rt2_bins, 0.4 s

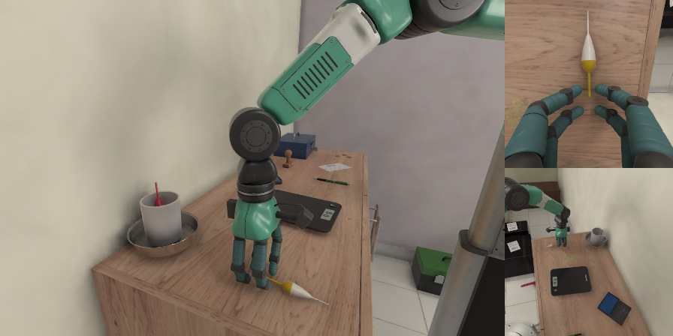R 466 -461 22, -2 6 -100, 98 18 0, 18, tips 18 -17 146, 18 17 147, -18 16 147, -18 -16 146. Camera 771 -276 337, -79 -53 -31, -56 83 1

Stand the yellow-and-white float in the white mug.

0 128 128 127 128 128 128 230 128 132 128 128 124 128 128 124 128 128 131 128
